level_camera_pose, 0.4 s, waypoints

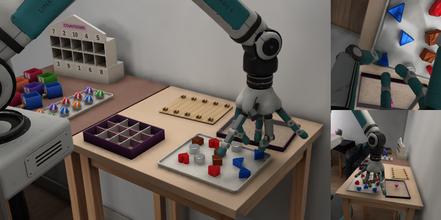R 201 556 1002, 0 100 0, -33 0 94, 33, tips 0 -25 146, 113 -36 129, 15 20 147, -15 20 147, -110 -36 132. Camera 613, -2 42 91, 100 4 0
R550639501500600500467500594033t500500500i500500500m500500500r500500500l500500500

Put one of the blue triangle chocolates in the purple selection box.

R552640504500600500466500594033i499500500r499500500l497499497
